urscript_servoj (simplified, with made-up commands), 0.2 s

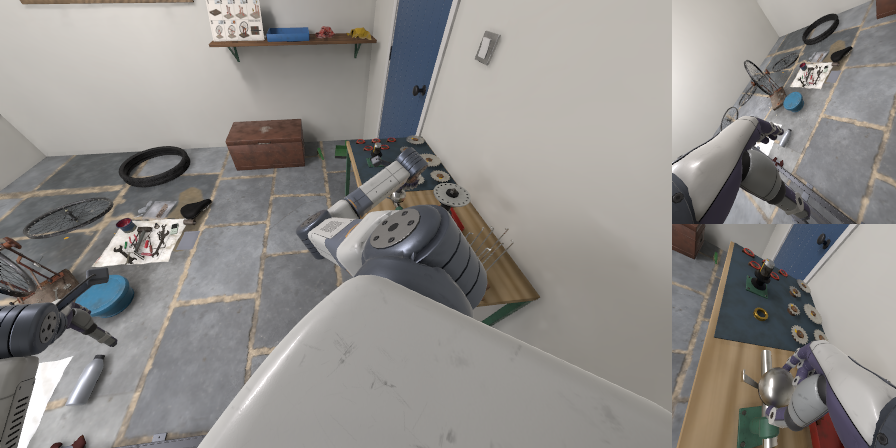R joints 44 19 97 100 -29 -74 -32, 189 -745 104, 0 0 -100, 10 -100 0, 35, tips 15 12 124, 15 82 125, 6 43 74, -10 40 66, -21 39 59. L joints 47 15 -49 91 17 -87 48, 622 50 144, 0 0 -100, -100 0 0, 96, tips 15 12 123, 21 -106 124, 4 -106 125, -13 -107 122, -28 -104 102. Torso joints 773. Base. Head -61 49. Camera 86 -69 662, 32 -58 -75, -88 -48 0
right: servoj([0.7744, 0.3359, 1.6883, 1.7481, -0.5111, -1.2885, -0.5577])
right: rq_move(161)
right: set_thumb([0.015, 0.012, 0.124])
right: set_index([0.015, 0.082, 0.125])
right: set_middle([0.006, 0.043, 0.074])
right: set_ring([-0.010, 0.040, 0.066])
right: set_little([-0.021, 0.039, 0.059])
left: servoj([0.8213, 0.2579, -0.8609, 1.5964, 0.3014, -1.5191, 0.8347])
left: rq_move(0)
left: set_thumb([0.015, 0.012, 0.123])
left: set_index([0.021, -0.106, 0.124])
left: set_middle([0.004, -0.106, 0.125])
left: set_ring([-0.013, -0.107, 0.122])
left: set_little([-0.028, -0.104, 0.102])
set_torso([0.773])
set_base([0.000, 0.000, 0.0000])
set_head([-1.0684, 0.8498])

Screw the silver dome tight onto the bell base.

right: servoj([0.8764, 0.2968, 1.6716, 1.7179, -0.8182, -1.1323, -0.1761])
right: rq_move(206)
right: set_thumb([0.016, 0.028, 0.122])
right: set_index([0.017, 0.065, 0.123])
right: set_middle([0.006, 0.043, 0.072])
right: set_ring([-0.010, 0.040, 0.064])
right: set_little([-0.020, 0.039, 0.056])
left: servoj([0.8217, 0.2573, -0.8612, 1.5942, 0.3013, -1.5182, 0.8342])
set_base([0.000, 0.000, -0.0004])
set_head([-1.0667, 0.8499])
